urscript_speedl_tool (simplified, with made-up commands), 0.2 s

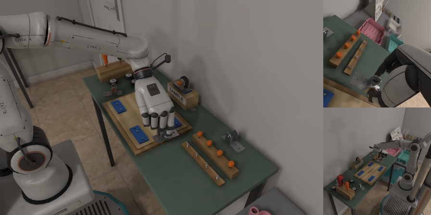R -16 565 587, 1 100 -2, 45 -2 -89, 22, tips 22 38 176, 22 98 178, 9 64 89, -14 60 79, -31 59 72. Base. Camera 665, -2 62 78, 100 3 0

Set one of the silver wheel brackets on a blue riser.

speedl(in_tool([0.035, -0.023, -0.007, 0.02, 0.04, -1.06]), a=5)
rq_move(244)
set_thumb([0.000, 0.000, 0.000])
set_index([0.000, 0.000, 0.000])
set_middle([0.000, 0.000, 0.000])
set_ring([0.000, 0.000, 0.000])
set_little([0.000, 0.000, 0.000])
set_base([0.000, 0.000, 0.00])
